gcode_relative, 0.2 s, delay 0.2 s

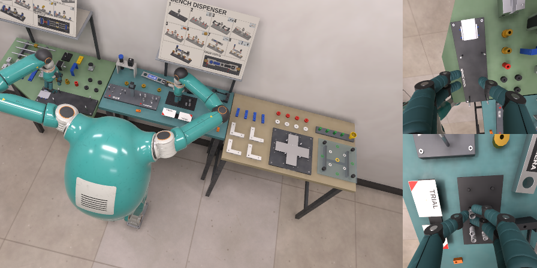R 497 -207 843, 0 0 -100, 100 0 0, 1, tips 0 -9 145, 12 11 147, -12 7 147. L 314 406 948, 1 0 -100, 98 -18 1, 30, tips 0 24 146, 12 -23 146, -12 -23 146. Base. Camera -600 -367 2462, 49 -1 -87, 21 -97 13

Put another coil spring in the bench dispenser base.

T1 G91 G1 X-25.1 Y47.3 Z9.6 A0.2 B-0.2 C2.8 S0.0
T2 G91 G1 X0.0 Y0.0 Z0.0 A0.0 B0.0 C0.0 S29.8
